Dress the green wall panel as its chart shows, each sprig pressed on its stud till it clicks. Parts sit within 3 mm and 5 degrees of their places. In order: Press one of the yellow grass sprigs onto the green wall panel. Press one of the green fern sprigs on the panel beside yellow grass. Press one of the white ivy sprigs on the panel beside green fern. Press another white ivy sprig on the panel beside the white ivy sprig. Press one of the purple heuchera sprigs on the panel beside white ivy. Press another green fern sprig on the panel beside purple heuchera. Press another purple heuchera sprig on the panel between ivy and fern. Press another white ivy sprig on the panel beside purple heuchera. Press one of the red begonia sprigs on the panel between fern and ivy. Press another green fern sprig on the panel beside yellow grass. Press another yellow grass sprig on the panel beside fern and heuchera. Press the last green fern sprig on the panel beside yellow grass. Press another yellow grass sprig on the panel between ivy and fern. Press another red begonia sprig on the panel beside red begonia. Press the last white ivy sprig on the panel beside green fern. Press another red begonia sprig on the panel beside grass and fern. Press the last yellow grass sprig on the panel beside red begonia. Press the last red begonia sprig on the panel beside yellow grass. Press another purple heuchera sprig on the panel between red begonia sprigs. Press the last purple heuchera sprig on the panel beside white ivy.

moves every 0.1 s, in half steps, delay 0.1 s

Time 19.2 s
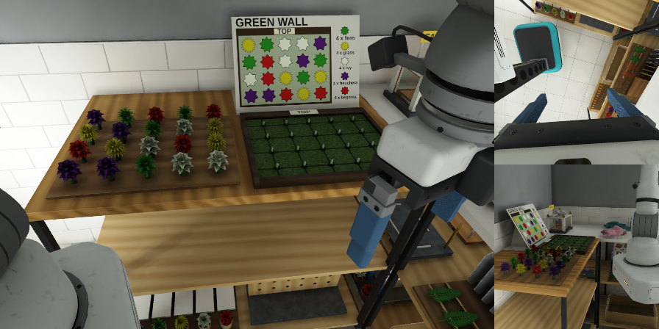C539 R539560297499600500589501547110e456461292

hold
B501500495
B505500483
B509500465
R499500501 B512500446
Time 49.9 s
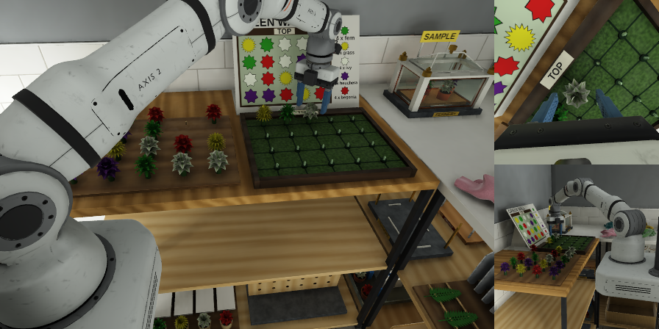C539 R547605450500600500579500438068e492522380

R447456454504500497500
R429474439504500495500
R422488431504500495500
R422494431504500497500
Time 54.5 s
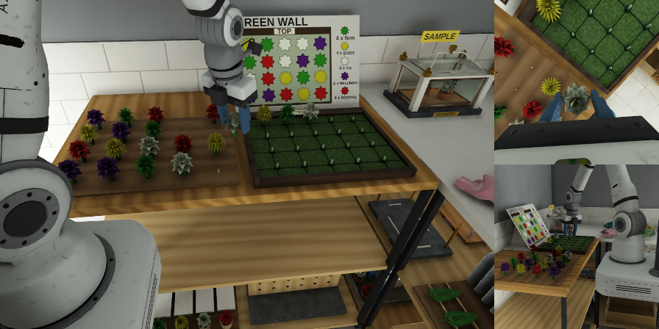C539 R496592403510598514579500439051e455466341

R587496559
R586498561
R586500561
R584502560501502498500
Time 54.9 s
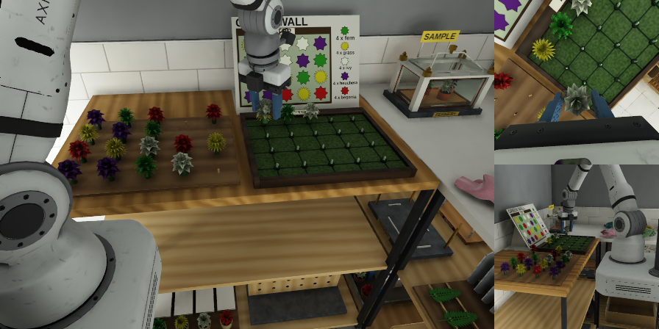C539 R517591418510599514579500439051e468475352

R584500560
R587500559
R587500559
R584500560
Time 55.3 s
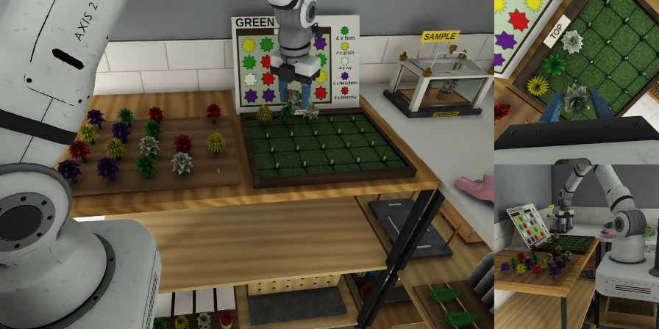C539 R535592432510599514579500438051e478487362

R584500560
R587500559
R585504559
R576512554
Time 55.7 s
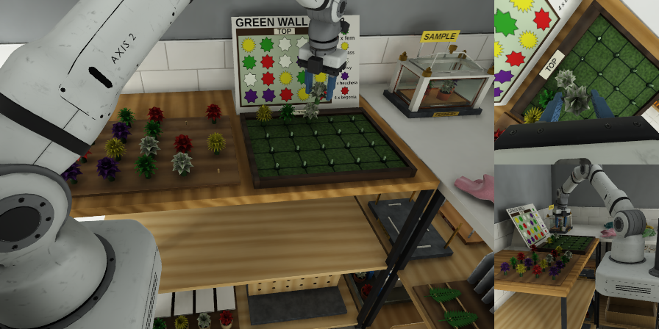C539 R554592445510599513579500438051e490504371

R564518546
R548520534
R533518523
R516510512
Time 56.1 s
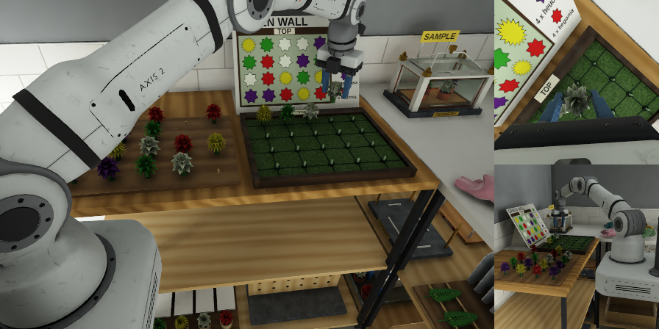C539 R564596453510599514579500438051e497523376

R505504504
hold
hold
R500526500
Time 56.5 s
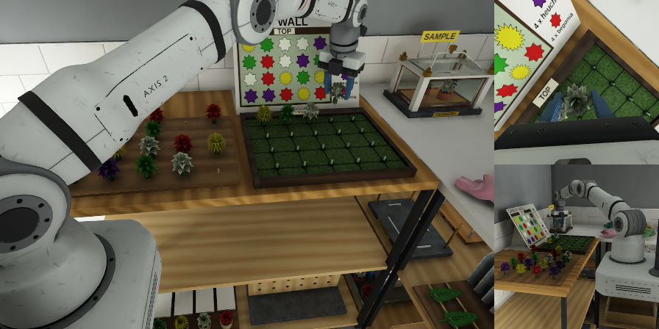C539 R565597453511598514579500438051e497525377

R500550500
R502556501
R500544500
R500530500
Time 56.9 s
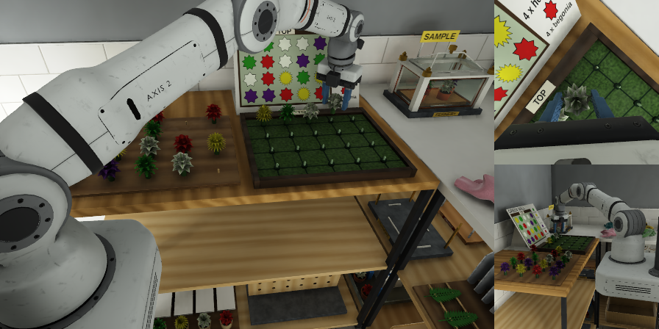C539 R565607453511598514579500438051e498529378

R500524500
R500528500
R500534500
R500524500
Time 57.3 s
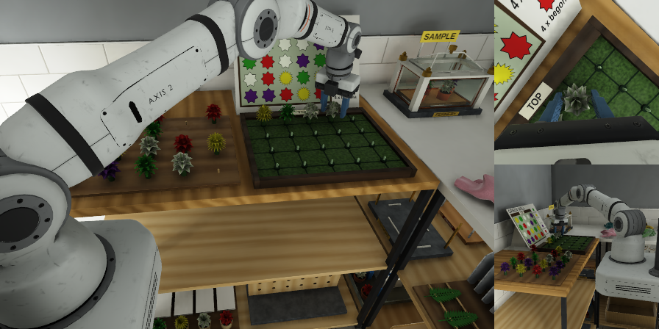C539 R565612453511598514579500438051e499531378

hold
R500510500
R500496500
R500494500
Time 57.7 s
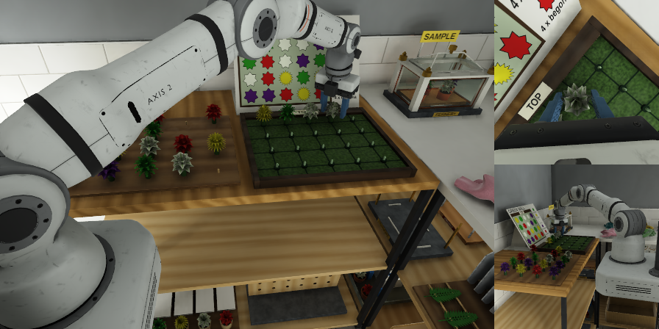C539 R565612453511598514579500438051e499531378

hold
hold
R500494500500500500517
hold
hold
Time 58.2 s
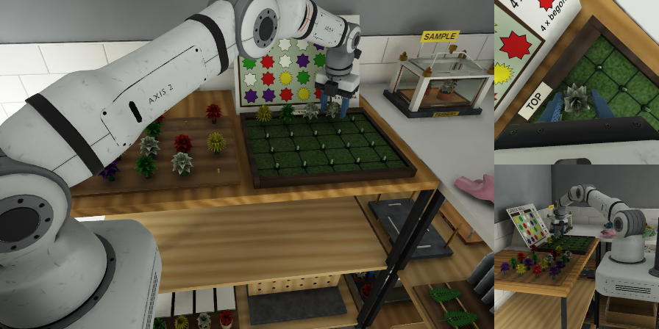C539 R565612453511598514579500438051e499531378

hold
hold
hold
hold
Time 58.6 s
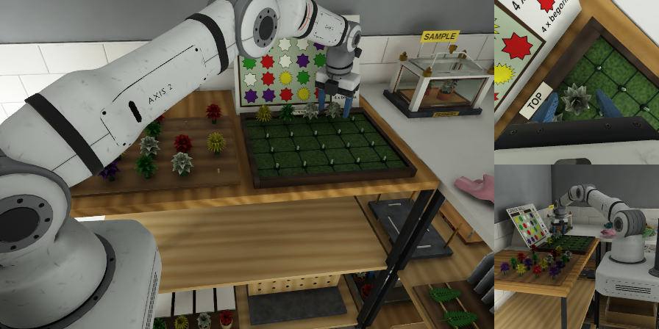C539 R565611453511598514579500438068e499530378

hold
R500476500
R496452500
R476438495
R449444491503500499500
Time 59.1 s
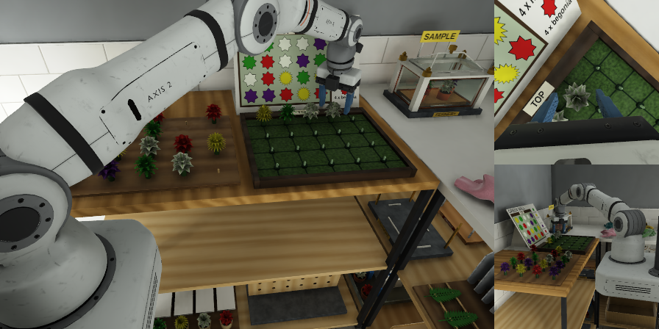C539 R564604453511598514579500438068e497524377

R422456487504500497500
R402474482504500497500
R393490482504500497500
R391498481504500497500
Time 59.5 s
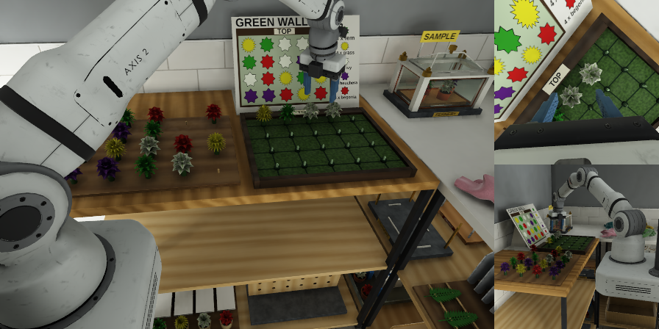C539 R547597450513598517579500438068e484501372

R390500480504500497500
R390498480504500497500
R390498480504500497500
R391500481504500497500
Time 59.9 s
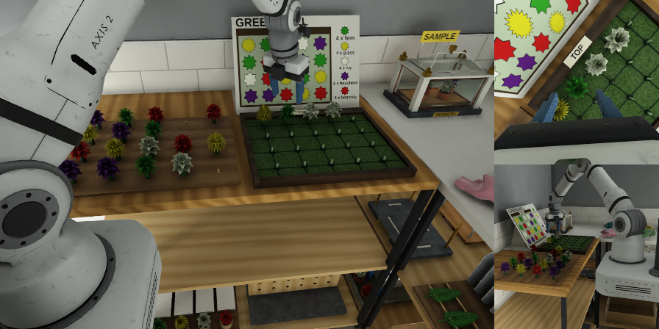C539 R523597446516597520579500438068e470487368

R391500481505500498500
R391498481
R391498481504498497500
R391500481504500497500
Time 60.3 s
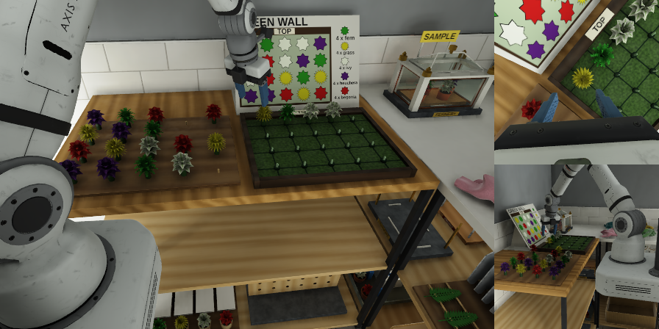C539 R502596442518596523579500438068e461480364

R390500480505500498500
R391498481505500498500
R391500481504500497500
R389500482504500497500
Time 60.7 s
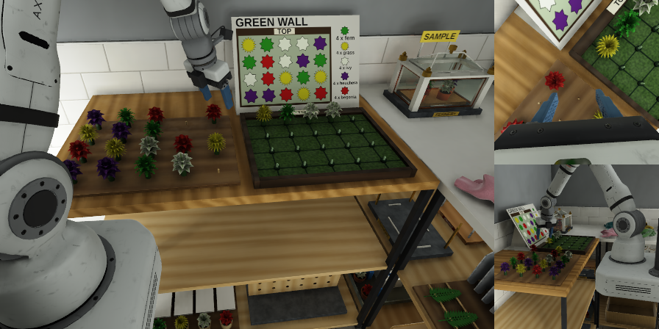C539 R478596437521594526579500438068e449474360

R389500482
R390500480503500499500
R392500479505500498500
R392502479505500498500
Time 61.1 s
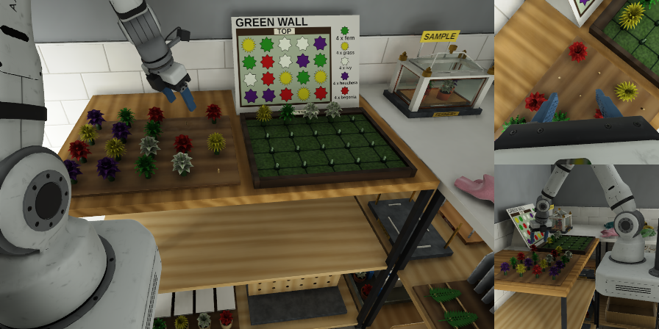C539 R452596432524593529579499438068e434470355

R391504481504500497500
R393508482504500497500
R404516483503500499500
R418522485
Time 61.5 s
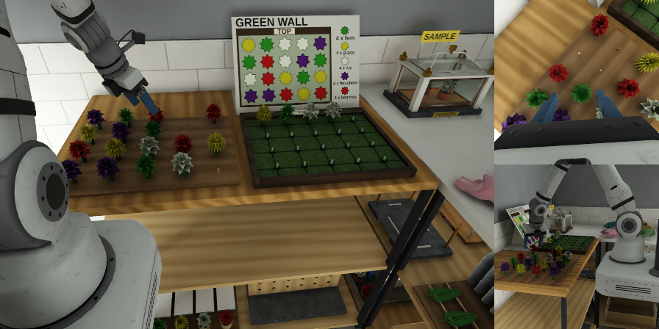C539 R428597428526591533579500438068e423470354

R439522488
R455520492
R476512495
hold
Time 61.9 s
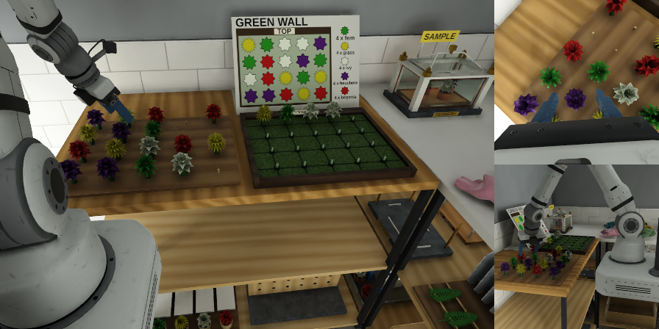C539 R417601426526591533579500438068e418472356

hold
hold
R502520501
R504542502
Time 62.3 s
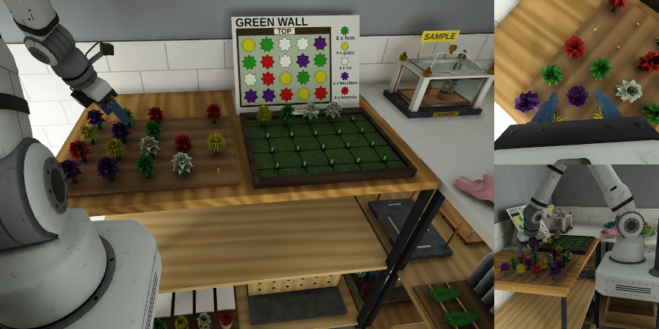C539 R416602426526591533579500438068e417473358

R504554502
R501552498500500500492
R499538497
R500522500
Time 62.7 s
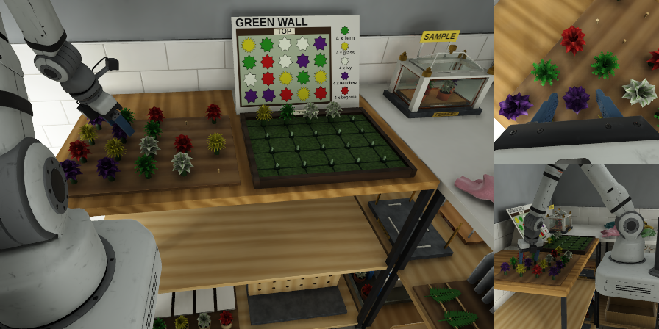C539 R417612426526591533579500438068e415477364

hold
hold
hold
hold
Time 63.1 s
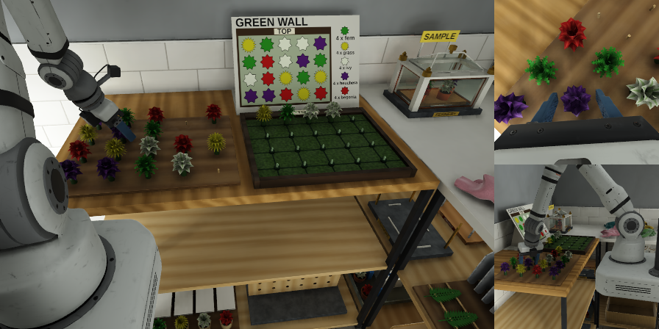C539 R417615426526591533579500438068e415479366

R500500500500500500478
hold
hold
hold
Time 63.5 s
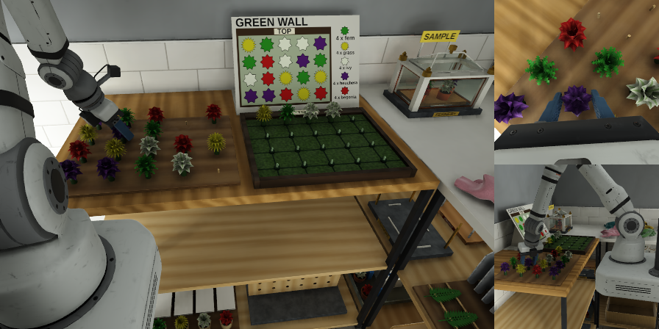C539 R417615426526591533579500438051e415479366

hold
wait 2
R500482500
R503460499
R509438500
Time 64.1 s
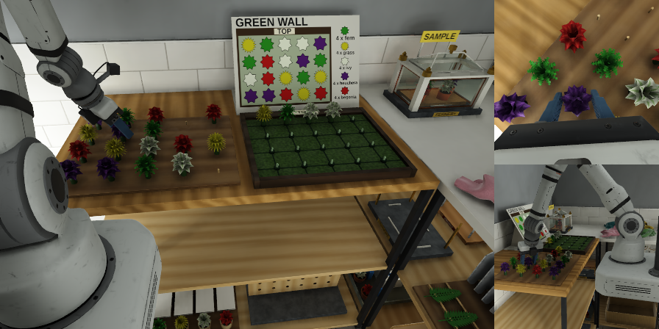C539 R417612426526591533579500438051e415478365

R521426503501500498500
R542420509
R567424512
R590448516
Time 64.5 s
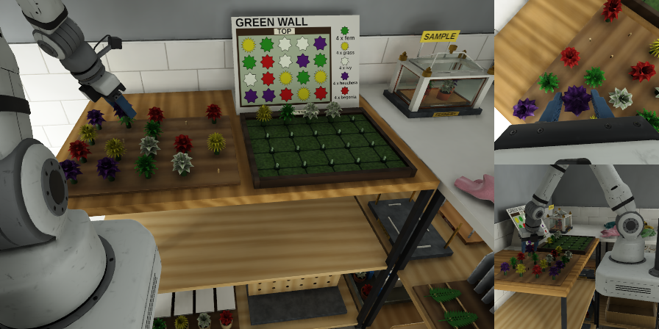C539 R423597427526591533579500438051e421470355

R602474518
R609490519
R610496520
R611498518
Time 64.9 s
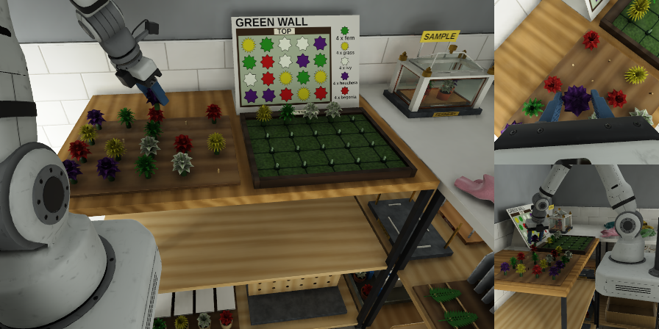C539 R445591431526591533579500438051e431468351

R611500518
R610500520
R610498520
R609498517501500498500
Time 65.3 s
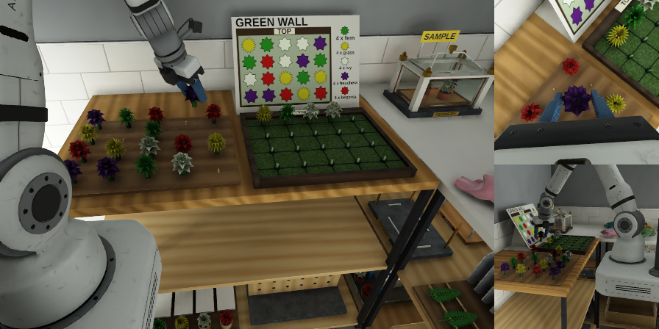C539 R469591436525591533579500438051e441470354

R609498517
R611498518
R612498521
R611500518
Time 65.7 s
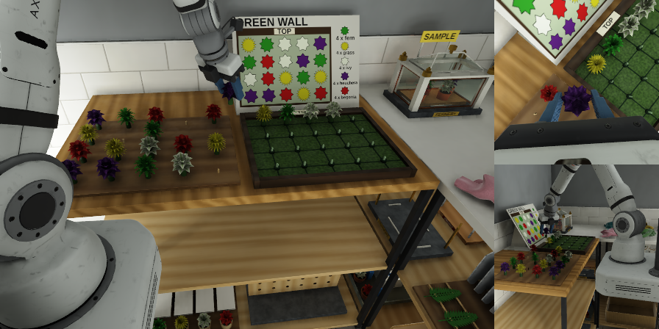C539 R496591441525591533579500439051e455475358

R609500517
R609498517
R611498518
R611500518
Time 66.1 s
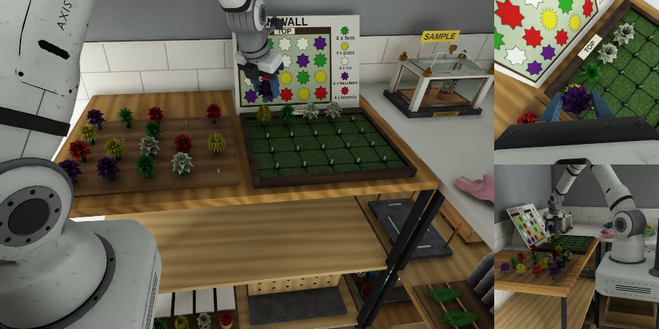C539 R520591445525591533579501439051e467481362

R609500517501502498500
R609500519
R609498519
R611500518
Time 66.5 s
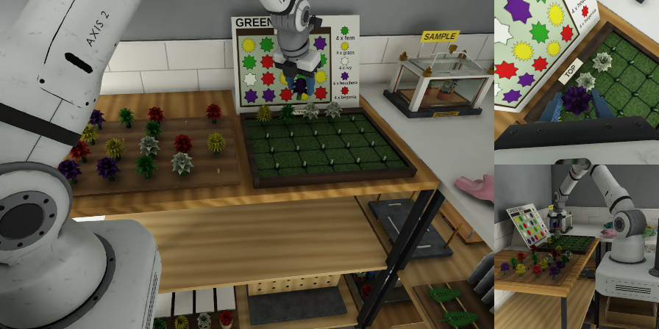C539 R544591449525591533579500438051e480491366

R609500517
R609500517
R607502518
R597510515501500498500
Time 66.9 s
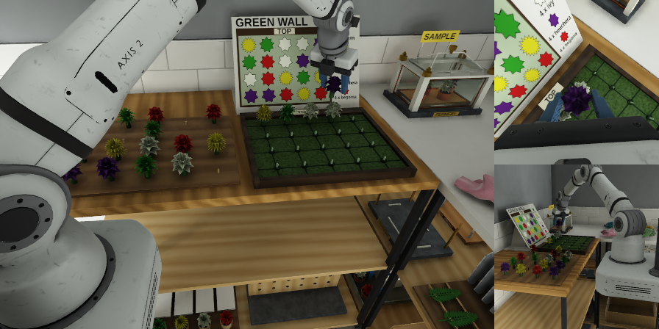C539 R565591453525591533579501438051e490503369

R583518513
R561520512
R543520507
R522512504
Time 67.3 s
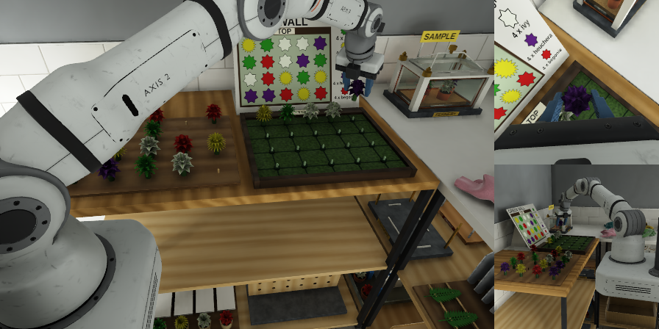C539 R581595456525591533579500438051e500521372

hold
hold
hold
R500526500
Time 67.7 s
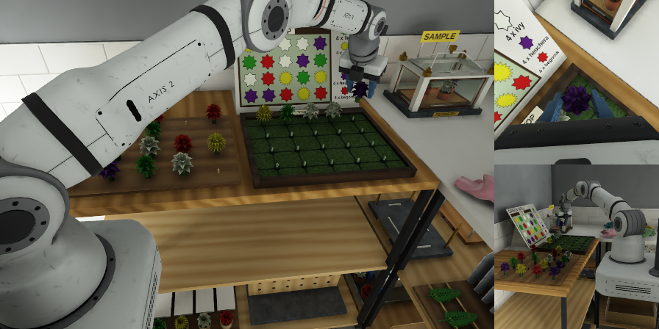C539 R583596456526591534579500438051e502526373

R500550500
R499556502
R500542500
R500530500
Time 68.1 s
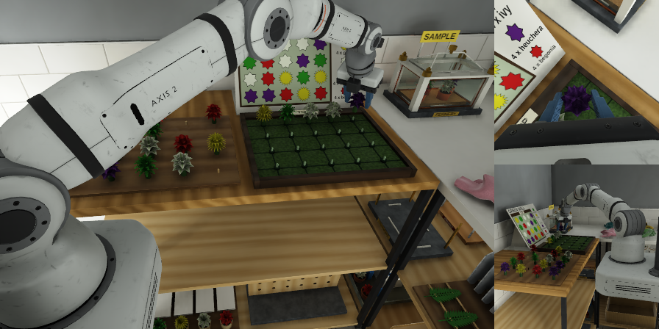C539 R583606456526591533579500438051e503529374

R500524500
R500530500
R498536499
R497528501
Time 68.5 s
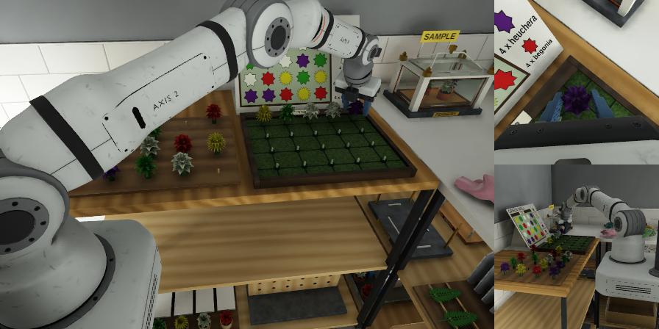C539 R583611456526590534579500438051e503532374

R497520501
R497508501
R497496501
R497492501
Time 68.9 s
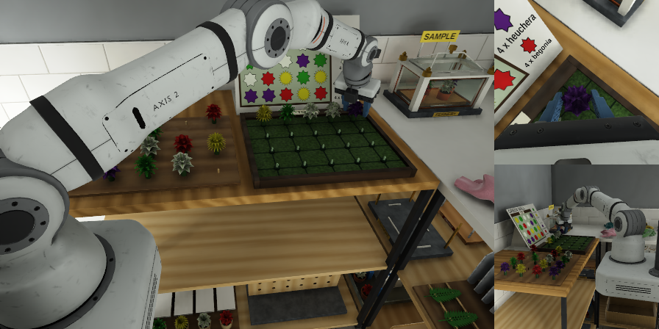C539 R583611456527591533579499438051e503533374

hold
hold
R496492498502500501517
hold
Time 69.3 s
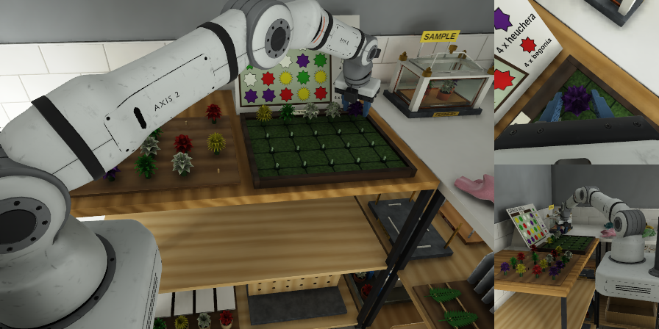C539 R583611456527591532579499438051e503533374

hold
hold
R502500501
hold
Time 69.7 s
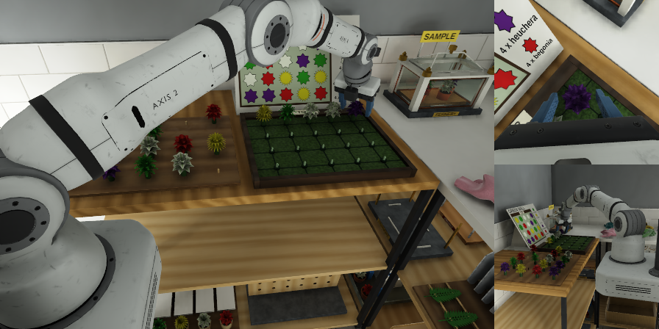C539 R583611456526591533579500438068e503532374

hold
hold
R500476500
R496454500
R478440496499500502500
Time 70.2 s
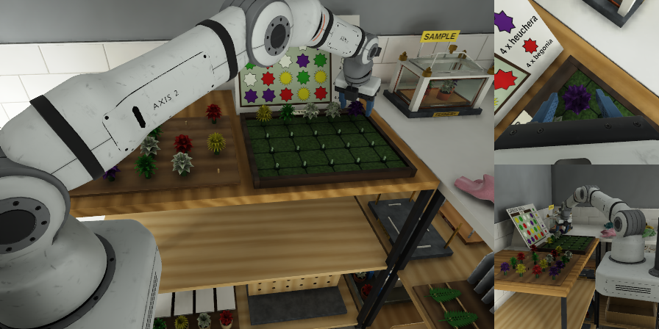C539 R583609456526591533579500438068e503531374

R453442491
R425456486497500501500
R404474483496500503500
R395490483
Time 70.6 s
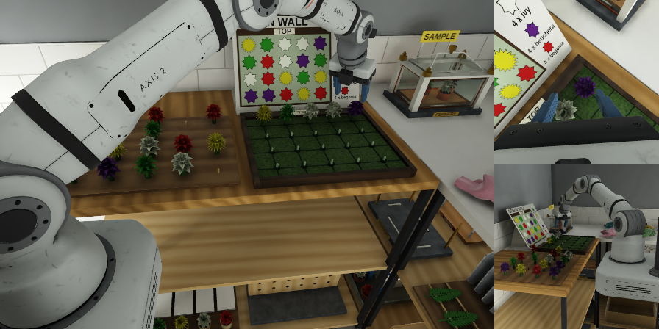C539 R570597454526591532579500438068e494510371

R393498482496500503500
R392500479496500503500
R394500480496500505500
R394500480
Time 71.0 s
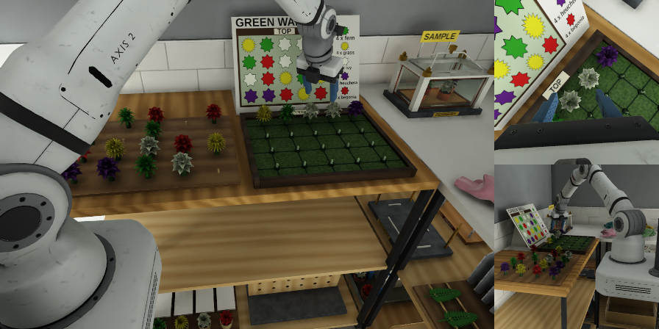C539 R550596450525592531579500438068e484498369

R393500482496500503500
R391500481496500505500
R393500482
R394500480496498503500
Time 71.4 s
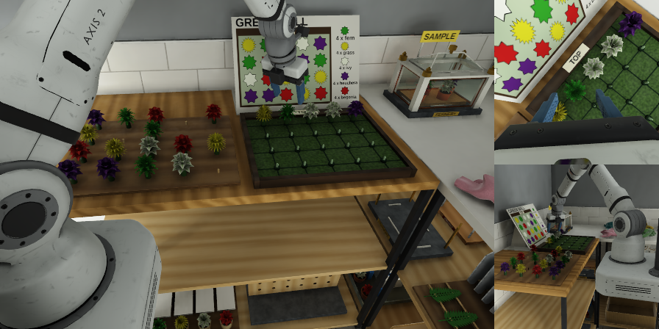C539 R527596446523593528578500438068e473487366

R394500480496500503500
R393500482496500505500
R393500482
R393500482498500504500
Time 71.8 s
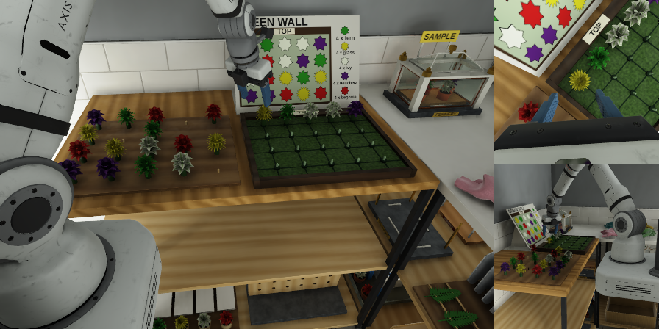C539 R504596441521594526579500438068e461480363

R392500479496500505500
R392500479
R393500482496500503500
R393500482496500505500
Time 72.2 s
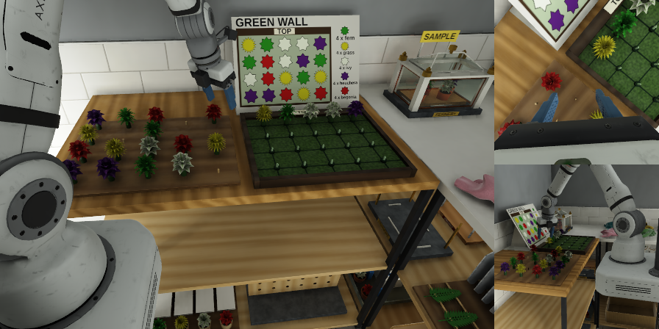C539 R480596437519595524579500438068e450474360

R393502482
R394506480498498504500
R394508480498498504500
R406514484496500503500
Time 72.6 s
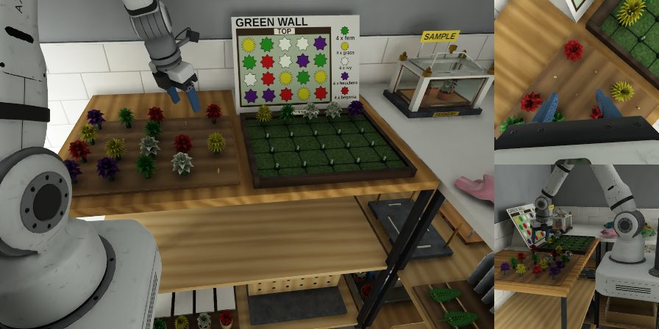C539 R457597432518596522579500438068e440471358

R420520486496500503500
R439522488
R457518493
R478510496
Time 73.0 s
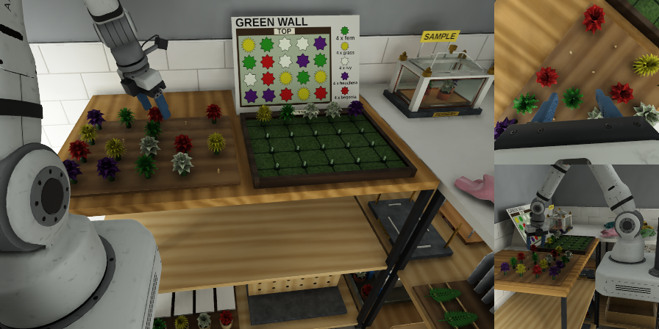C539 R440601429517596520579499438068e432472358

hold
R498500499
hold
R500502500
